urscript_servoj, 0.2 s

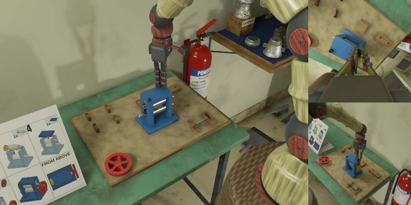R joints 10 19 31 84 0 45 -34, 620 -103 183, 0 0 -100, 41 -91 0, 11. Torso joints 295. Base. Camera -43 548 880, 56 -51 -65, -69 -73 -2
servoj([0.1755, 0.3367, 0.5470, 1.4743, -0.0011, 0.7826, -0.5991])
rq_move(234)
set_torso([0.295])
set_base([0.000, 0.000, 0.0000])

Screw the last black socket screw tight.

servoj([0.1763, 0.3382, 0.5461, 1.4723, 0.0005, 0.7857, -0.1998])
rq_move(254)
set_base([0.000, 0.000, -0.0001])
